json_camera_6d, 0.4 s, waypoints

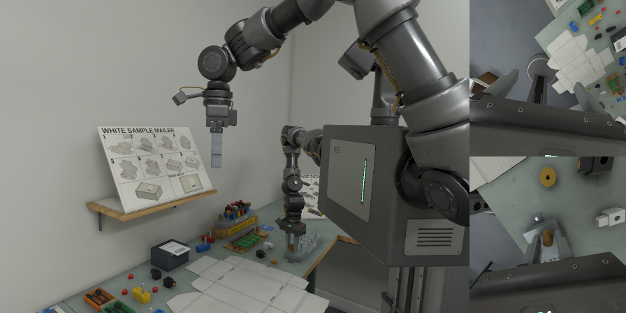R 259 411 1245, -3 99 12, -70 -10 70, 29. L -44 5 635, -3 99 12, -8 -12 99, 110. Camera 605, 3 -99 -12
{"right": {"position": [0.259, 0.411, 1.245], "rotation": [-0.709, 0.067, -0.702, -0.705, -0.103, 0.702], "gripper": 0.029}, "left": {"position": [-0.044, 0.005, 0.635], "rotation": [-0.996, -0.020, -0.084, -0.081, -0.122, 0.989], "gripper": 0.110}}

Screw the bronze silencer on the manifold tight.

{"right": {"position": [0.258, 0.410, 1.245], "rotation": [-0.077, 0.120, -0.990, -0.997, -0.034, 0.073], "gripper": 0.012}, "left": {"position": [-0.044, 0.005, 0.635], "rotation": [-0.996, -0.020, -0.086, -0.083, -0.122, 0.989], "gripper": 0.110}}
